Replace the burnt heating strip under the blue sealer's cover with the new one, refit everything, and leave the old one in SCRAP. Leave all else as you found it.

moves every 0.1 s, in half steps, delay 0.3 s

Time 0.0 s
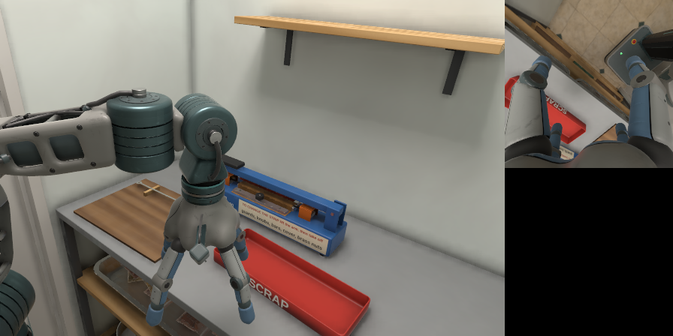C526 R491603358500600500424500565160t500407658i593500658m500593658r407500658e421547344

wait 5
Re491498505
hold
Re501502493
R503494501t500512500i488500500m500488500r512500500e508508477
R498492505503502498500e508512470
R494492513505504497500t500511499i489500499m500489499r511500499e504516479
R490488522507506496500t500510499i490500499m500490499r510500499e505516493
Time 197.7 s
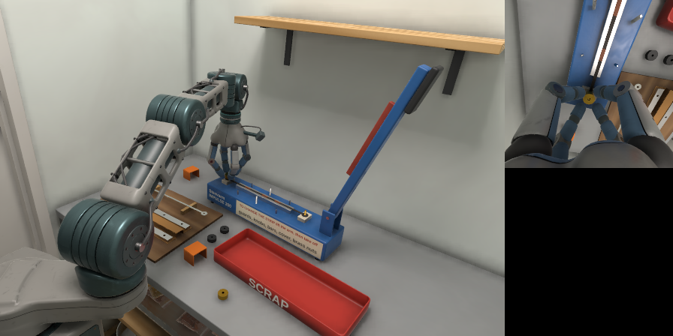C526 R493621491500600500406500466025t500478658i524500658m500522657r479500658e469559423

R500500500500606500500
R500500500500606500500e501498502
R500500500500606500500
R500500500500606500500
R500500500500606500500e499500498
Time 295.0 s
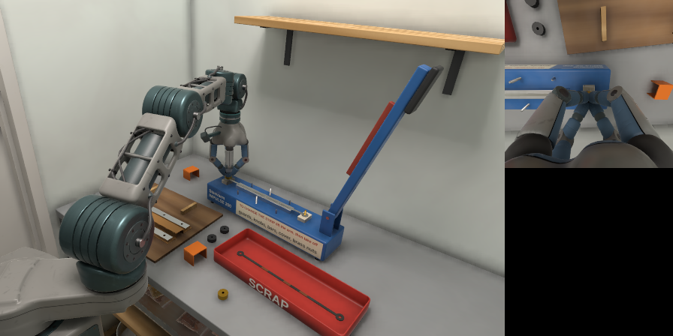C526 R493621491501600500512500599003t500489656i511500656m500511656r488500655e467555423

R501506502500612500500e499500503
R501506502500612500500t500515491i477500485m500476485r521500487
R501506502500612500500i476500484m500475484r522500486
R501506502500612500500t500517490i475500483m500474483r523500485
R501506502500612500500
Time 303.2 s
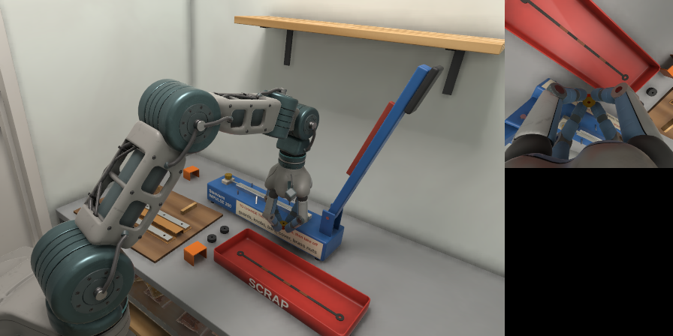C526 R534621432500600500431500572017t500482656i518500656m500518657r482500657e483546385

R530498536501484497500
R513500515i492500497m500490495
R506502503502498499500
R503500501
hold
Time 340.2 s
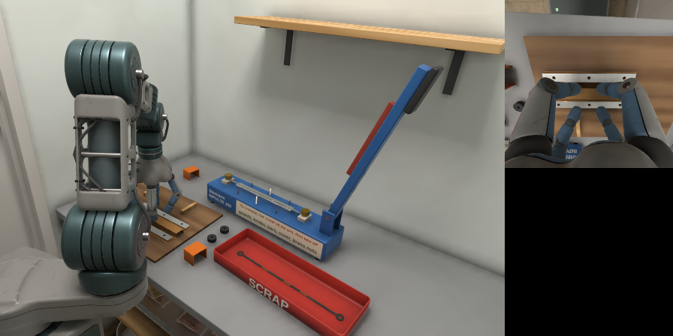C526 R445635453500600500481500598045t500468657i532500658m500532657r468500658e448531393

hold
hold
hold
Rt500511500i488500500m500489500r512500500
hold
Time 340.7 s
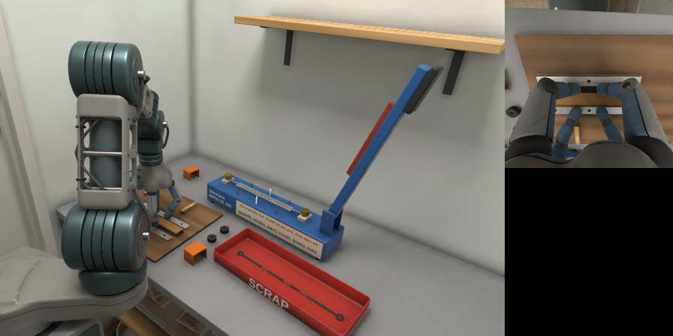C526 R445638453500600500482500598045t500468657i532500658m500532657r468500658e448532394

Rt500511500i487500500m500489500r513500500
R500500500t500503499i494500498m500496499r506500498
Rt500506497i489500495m500490496r511500495
Rt500507496i489500494m500489495r512500494
Rt500508497i487500494m500488495r513500494
Rt500509496i486500493m500487494r514500493
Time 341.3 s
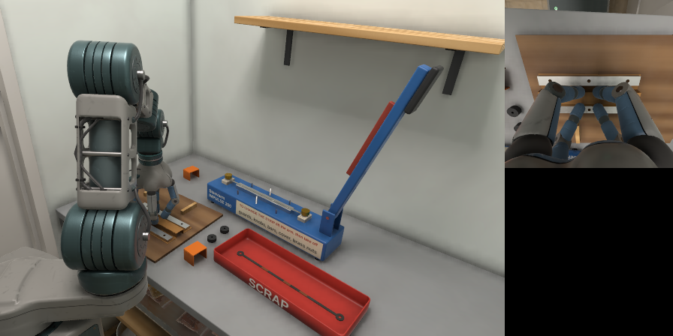C526 R445638453500600500482500598028t500477657i523500658m500524658r477500658e448531394

Ri485500493m500486493r515500493
Rt500510495i484500492m500484492r516500492
Rt500511495i483500491m500483492r518500491
R500500500t500512494i481500490m500482491r519500490
R500494500
R505480502
R514464504500502500500
R536458507
R565460514500502500500
R587464520500504500500
R594466520500504500500
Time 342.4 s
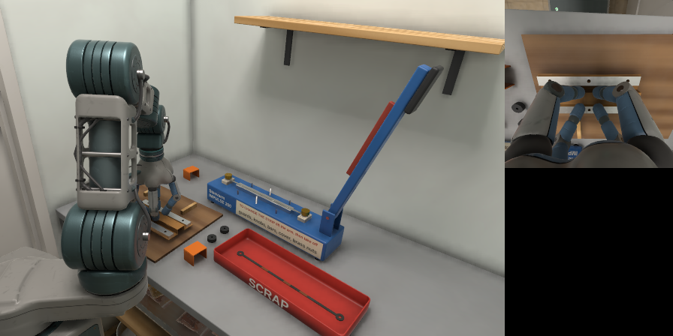C526 R448633453500600500482500598028t500477657i523500658m500524658r477500658e449531391

R596466519500504500500
R597466521
R597466521500504500500
R596464519501504497500
R596470519501504497500
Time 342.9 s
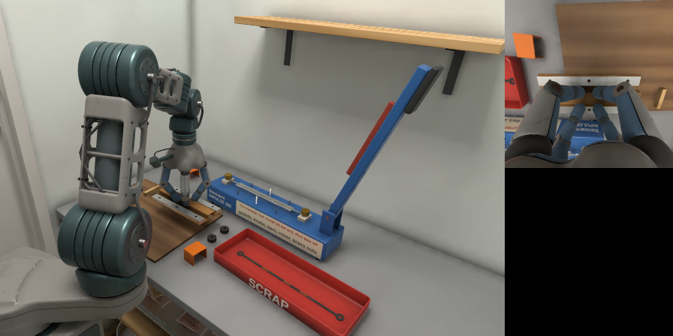C526 R471623458500600500485500599028t500477657i523500658m500524658r477500658e456532393

R597478521
R601488523500504500500
R601494521
R591498519501504497500e546538536
R576500517501504497500
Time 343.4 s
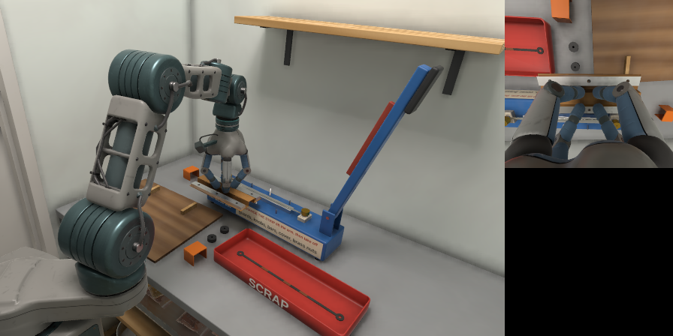C526 R498615464500600500488500599028t500477657i523500658m500524658r477500658e467537402

R557502511
R535504510
R516504505
hold
R502500499502502499500
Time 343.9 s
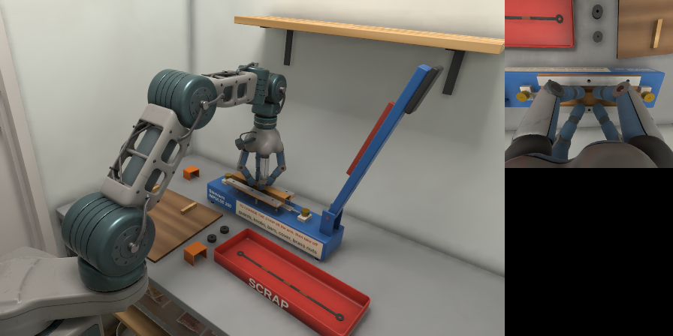C526 R519615467500600500491500600028t500477657i523500658m500524658r477500658e476546410

hold
hold
hold
R498504501
R499510503500498500500
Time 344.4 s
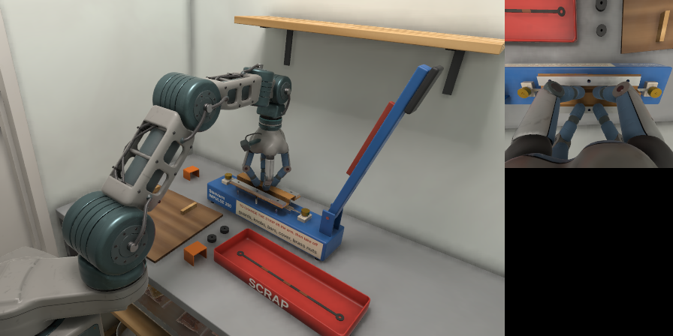C526 R520616468500600500492500600028t500477657i523500658m500524658r477500658e477546410

R501512502
R500510500
R499510498
R500510500
hold
hold
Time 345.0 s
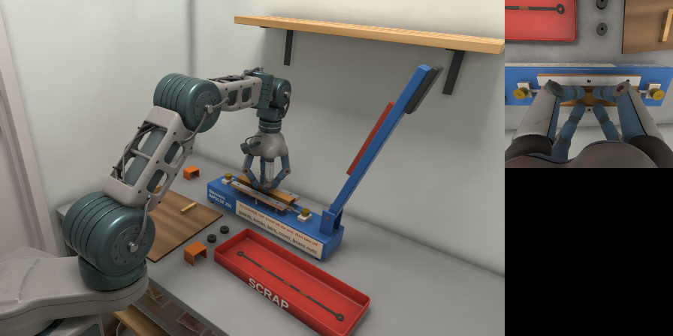C526 R520618468500600500491500600028t500477657i523500658m500524658r477500658e477546410

hold
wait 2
R499504498
R499510498
R500514500
R498514501
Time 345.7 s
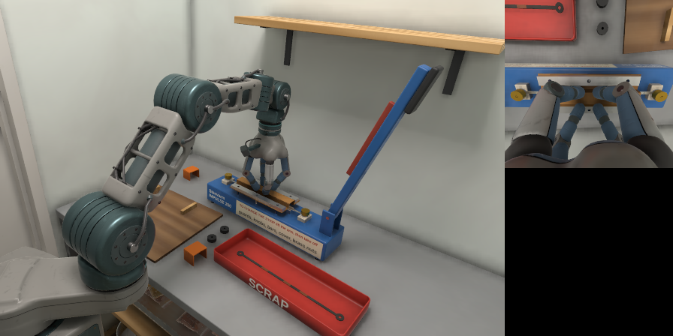C526 R520619468500600500491500600028t500477657i523500658m500524658r477500658e477546410

R498514501
R500512500
hold
hold
hold
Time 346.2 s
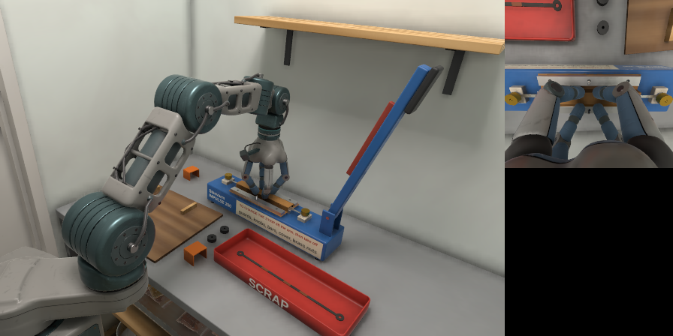C526 R520623468500600500491500600028t500477657i523500658m500524658r477500658e477547411

R499502498t500510496i483500492m500484492r517500492
Rt500503498i494500496m500494496r507500496
Rt500494500i505500499m500505499r495500499
Rt500491501i510500500m500509500r491500500
R500500500t500490501i511500501m500510501r489500501
Rt500495501i507500501m500506501r493500501
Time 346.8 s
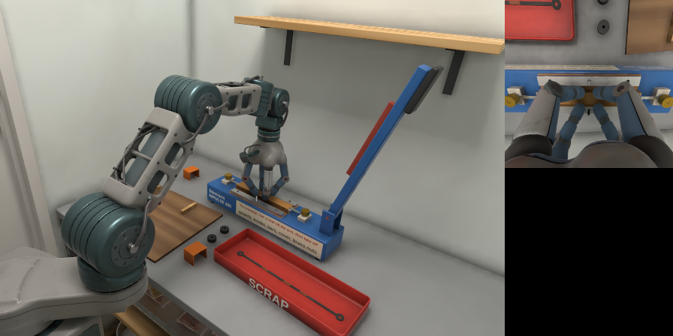C526 R520624468500600500491500600029t500476656i523500657m500524657r476500657e477547410

Rt500499500i502500500m500502500r498500500
hold
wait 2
R500490500
R500472500
R491464492
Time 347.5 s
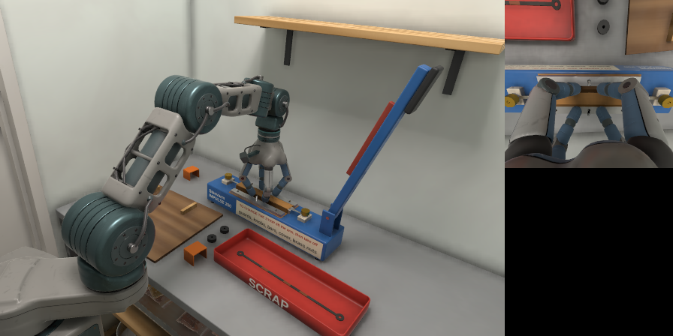C526 R520624468500600500491500600046t500467658i533500657m500533657r467500658e477547410

R471470477
R449486462
R435502450
R432524449
R438548452
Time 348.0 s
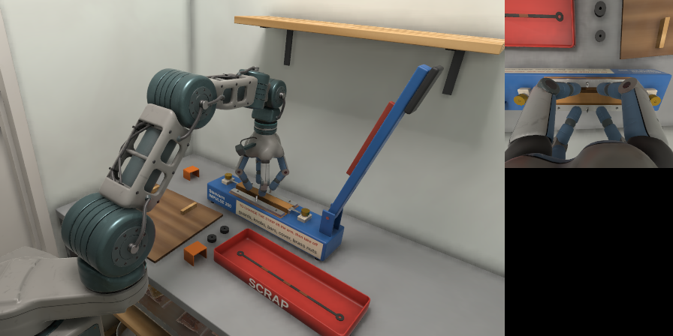C526 R514617464501600501491499600046t500467658i532500657m500533657r467500658e473541405

R447564459
R451568463498502501500
R459558468
R470540476
R482524485
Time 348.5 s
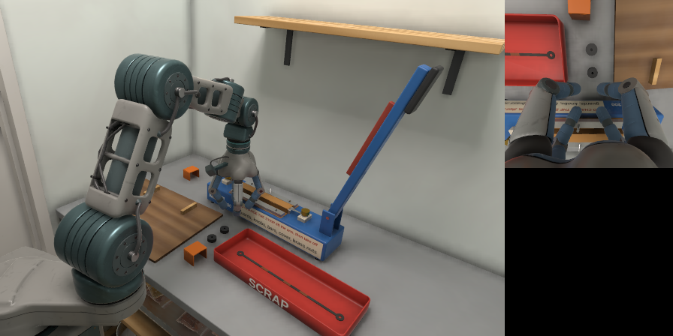C526 R498630452501600500491500600046t500467658i532500657m500533657r467500658e466536394

R493510495
hold
hold
hold
R500512500t500505500i495500500m500496500r505500500
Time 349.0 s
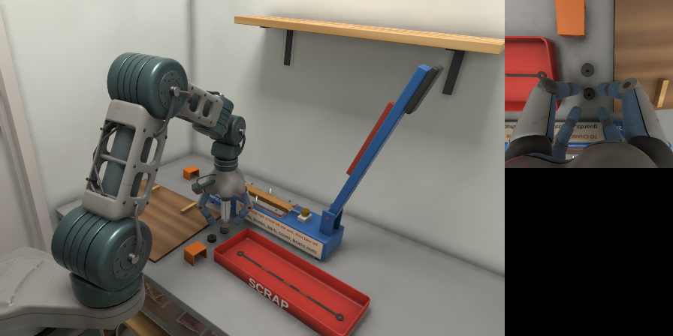C526 R493636448501600500492500600046t500467658i532500657m500533657r467500658e465535393

R501524502
R501530502t500505500i495500500m500496500r505500500e509516508
R500530500t500504500i495500500m500496500r505500500
R499518498m500496500
Rt500504498i495500498m500495498r506500498
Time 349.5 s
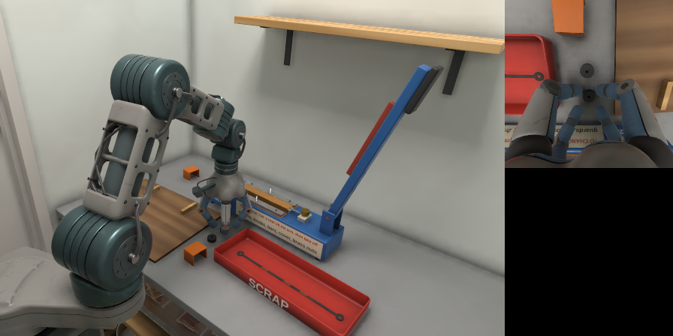C526 R494641448500600500492500600038t500472658i528500657m500529657r472500658e466537394

Rt500510495i485500493m500485494r515500493
Rt500500501i500500501m500499500r499500500
Rt500501502i503500502m500500502r497500502
Rt500497501i501500501m500503502r499500501
Rt500504498i493500497m500494498r508500498
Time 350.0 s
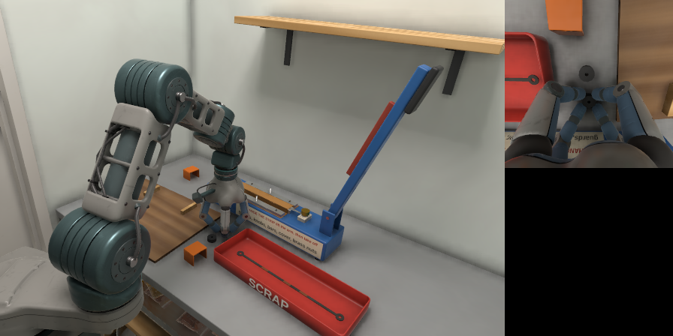C526 R493643448500600500492500600021t500480655i520500655m500520655r480500655e466538395

Rt500506497i488500496m500489496r512500496
Rt500509501i496500501m500492501r503500501
Rt500498501i501500500m500501501r500500499
Rt500501498i495500497m500496497r505500497
Rt500504496i490500495m500491494r510500495
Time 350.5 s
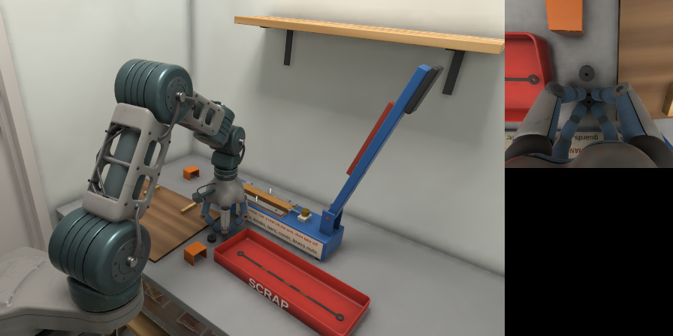C526 R493643448500600500492500600019t500481657i519500657m500519657r481500657e466538395

Ri491500495m500492495r509500496
Rt500504498i492500496
hold
hold
R503484501501498502500m500493497
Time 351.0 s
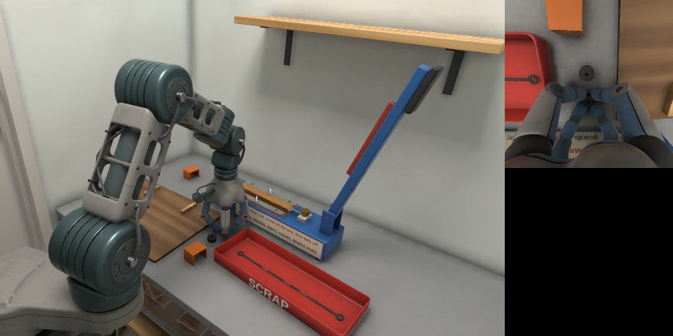C526 R493643448500600500492500600019t500481656i519500656m500519656r481500656e466538395

R506466506501492502500
R521448516500470500500
R535436529500448500500
R545430539498436501500
R551432542500428500500
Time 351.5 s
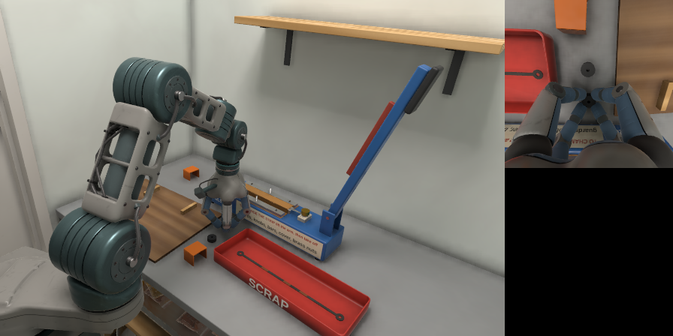C526 R495636450500600501482499598019t500481656i519500656m500519656r481500656e466537393

R554442547499420498500
R558456550499414498500
R563476554500410500500
R565490553500408500500
R561498551502414499500
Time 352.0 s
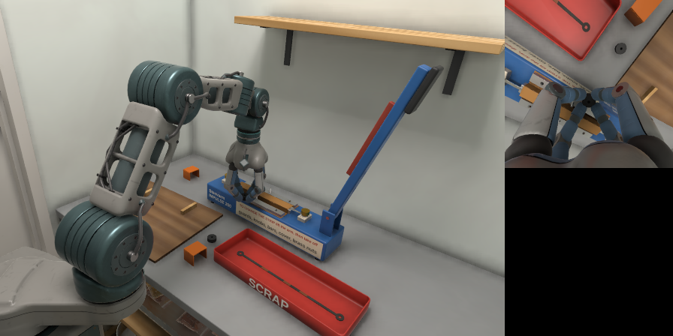C526 R509620461500600500423500564019t500481656i519500656m500519656r481500656e471541402

R551500545502424499500
R536502530501446497500
R522504518501468497500
R508502507500486500500
hold
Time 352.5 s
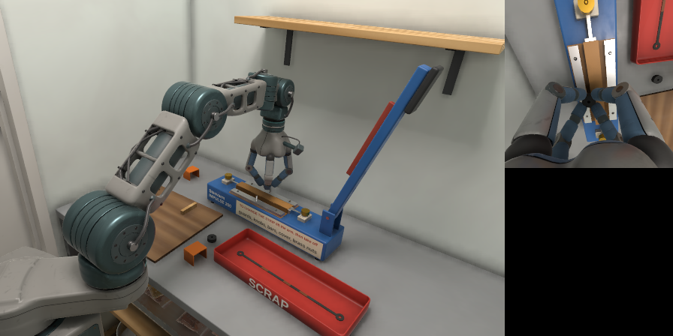C526 R524619473500600500400500497019t500481656i519500656m500519656r481500656e480552416

R501502502
hold
hold
R500504500
R499508498
R500510500
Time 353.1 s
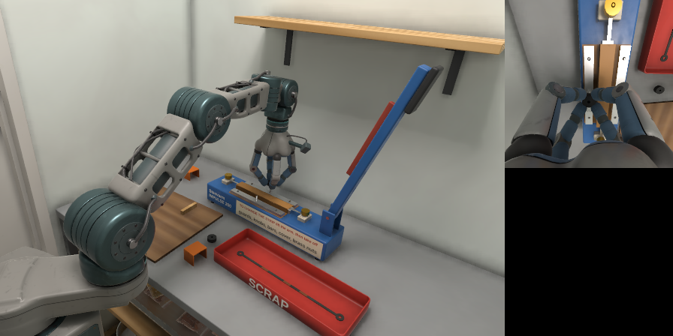C526 R525619474500600500400500491019t500481656i519500656m500519656r481500656e481554417

R500510500
R500512500
R500512500502500499500
R500512500
R500510500
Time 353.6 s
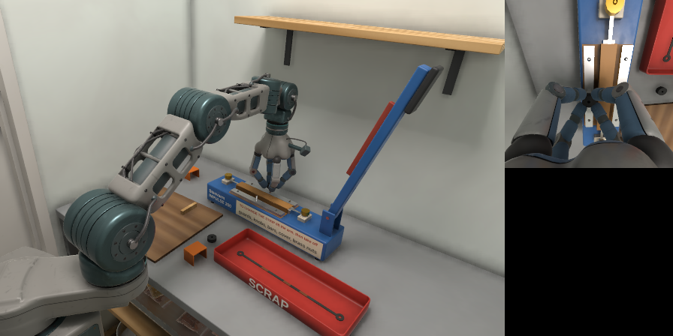C526 R525622474500600500400500491019t500481656i519500656m500519656r481500656e481554417

R500506500
hold
Rt500503499
R500500500
Rt500502499i494500497m500495497r506500497
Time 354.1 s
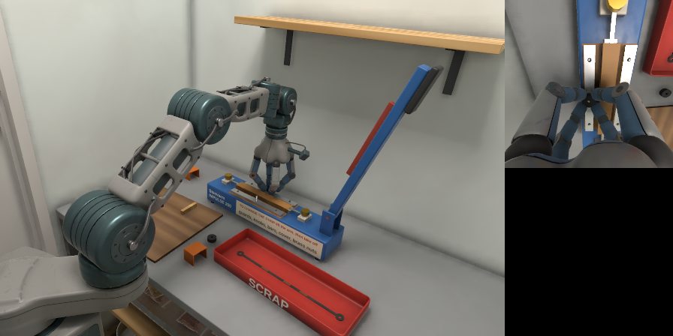C526 R525624474500600501400500491019t500481656i519500656m500519656r481500656e481554417

Rt500501499i498500499m500498499r502500499
Rt500499500i501500500m500501500r499500500
Rt500498500i502500500m500502500r498500500
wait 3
R500492500
R500486500500498500500t500501500
R500488500500488500500
R500496500500478500500t500499501i502500501m500502501r498500501
R500500500500474500500t500497501i503500501m500503501r497500501
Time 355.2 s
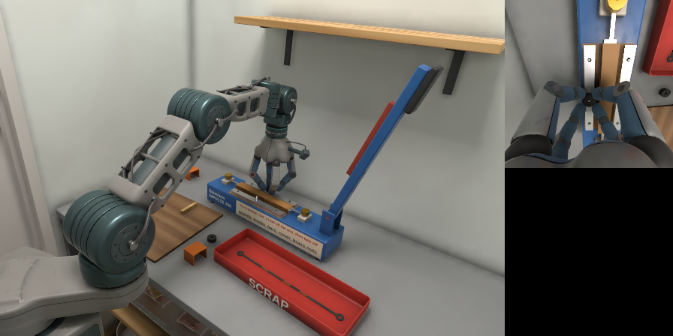C526 R525622474500600501400500491023t500479656i521500656m500521656r479500656e481554417

R500500500500476500500t500497501i503500501m500503501r497500501
R500500500500486500500m500502501
Rt500499501i502500501m500502501r498500501
hold
Rt500499500
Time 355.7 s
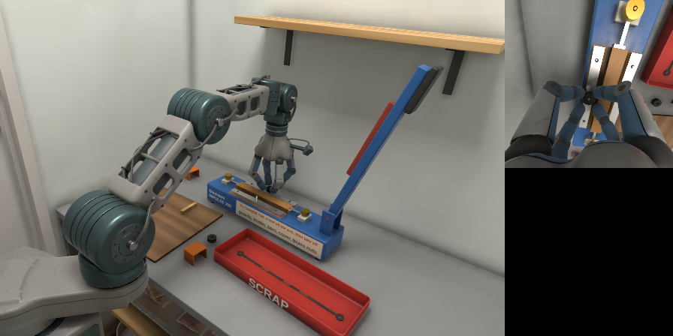C526 R525622474500600500404500472028t500476657i524500657m500524657r477500657e481554417

Rt500506500i495500500m500495500r506500500
Rt500512500i488500500m500489500r512500500
Rt500511500i488500500m500488500
Rt500503498i494500497m500494497r507500497
Rt500503496i494500495m500494495r507500495
hold
R500502500500506500500m500496497r505500496
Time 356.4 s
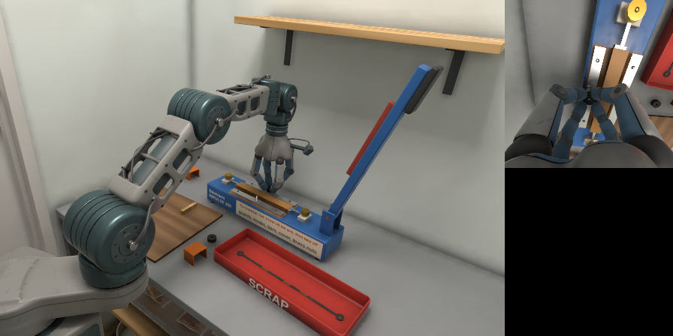C526 R525621474500600501404500472017t500483659i519500659m500519659r482500659e481554417

R500502500500544500500t500502499i495500498m500497499r505500498e500502500
R500502500498586501500t500502499i495500498m500497499r504500498
R500504500498608501500t500503499i495500498m500496498r504500498
R500504500500612500500t500503499i495500498m500495498r505500498e498496501
R500504500500612500500t500503499i494500497m500495498r506500497
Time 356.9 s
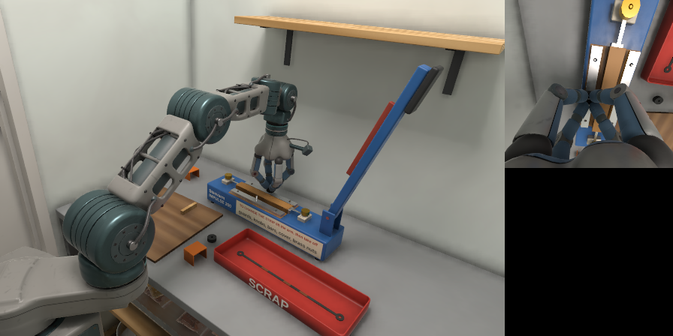C526 R525621474500600501400500494009t500485655i513500654m500513654r488500654e481554417

R500504500500612500500t500503499i493500497m500493497r507500497
R500504500500612500500t500504498i492500496m500492496r508500496
R500504500500612500500i491500495m500491495r509500495
R500504500498612501500t500505497i490500494m500490494r511500494
R500504500498612501500i489500494m500489494r512500493
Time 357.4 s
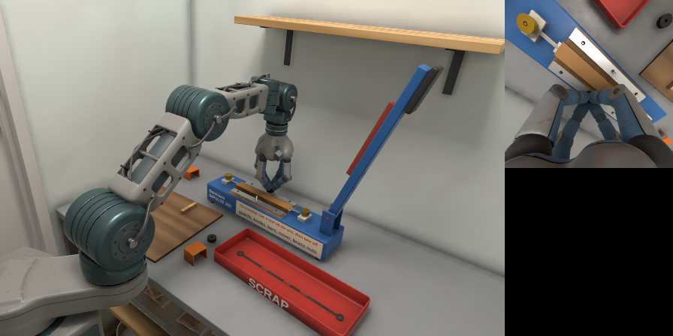C526 R525621474500600500443500582006t500488654i513500654m500513654r488500654e480552418

R500504500500610500500t500506497i488500493m500488493r513500493e500500500
R500502500500610500500t500507496i486500492m500487492r514500492
R500502500501612502500m500486492r515500491
R500502500500612500500t500508495i484500491m500485491r516500490
R498502501500610500500t500509495i483500490m500484490r517500490
